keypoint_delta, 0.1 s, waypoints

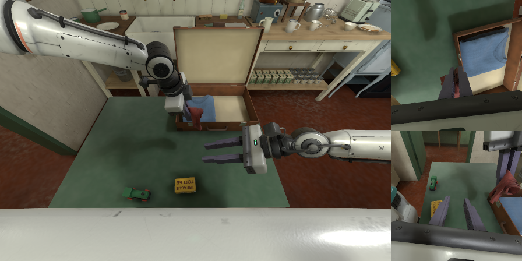R 39 394 187, -85 51 14, 19 5 98, 38. L -26 400 352, 23 95 20, 5 -21 98, 10. Base. Head 0 55. Camera 560, 0 82 57, 100 0 0

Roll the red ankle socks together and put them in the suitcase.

R498491493514522488510516499 L530499526500500498501499507 B500500500 E499497
